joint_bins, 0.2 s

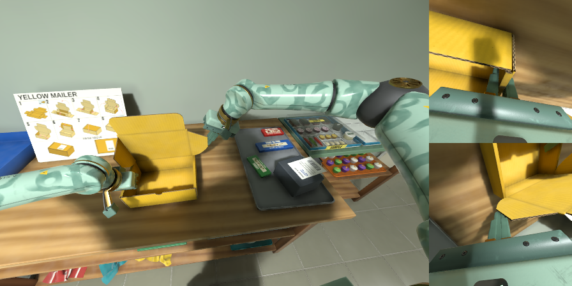R joints 108 36 -102 97 -98 61 -132, 566 -83 161, 22 44 -87, 6 88 47, 0. L joints 96 51 -109 116 75 -73 92, 514 219 42, 40 -4 -92, 8 100 -1, 9. Torso joints 273. Base. Head -13 42. Camera 174 -20 514, 72 -16 -68, -22 -98 0

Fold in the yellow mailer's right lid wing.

136 126 119 159 84 122 186 0 128 128 128 128 128 127 129 0 128 128 128 128 128 128
